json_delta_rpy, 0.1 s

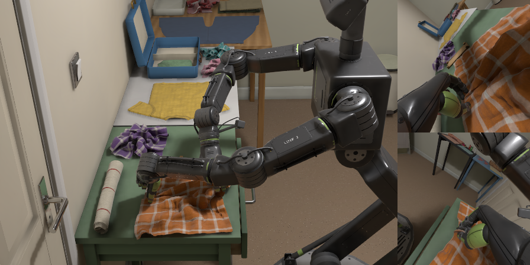R 407 122 841, -13 1 -99, 0 100 1, 0, tips 16 38 123, 24 50 126, 6 49 124, -10 43 56, -22 42 51. L 630 108 796, 18 -3 -98, -4 100 -3, 15, tips 15 -32 125, 24 -67 125, 7 -57 126, -10 -40 66, -22 -39 59. Base. Camera 398 1498 1828, 4 -87 -50, -100 -3 -3

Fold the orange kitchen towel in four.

{"left": {"grip": 0.08, "thumb": {"thumb_x": -0.1, "thumb_y": -1.6, "thumb_z": 0.0}, "middle": {"middle_x": 0.0, "middle_y": 1.5, "middle_z": 0.2}}}
